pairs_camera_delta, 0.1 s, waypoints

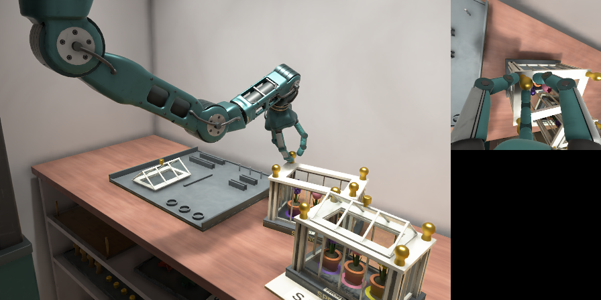R 199 12 1121, 34 89 30, 53 8 -84, 29, tips 0 -23 153, 20 12 153, -19 11 152. Base. Camera 573, 2 -94 -34

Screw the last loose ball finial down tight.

position x=+1 y=+0 z=+0 rotation rx=+0.8 ry=-36.0 rz=-12.5 grip=+1 thumb thumb_x=+0 thumb_y=+1 thumb_z=+0 index index_x=+0 index_y=+0 index_z=+0 middle middle_x=+0 middle_y=-1 middle_z=+0 | base forward=+0 left=+0 turn_left=+0.0
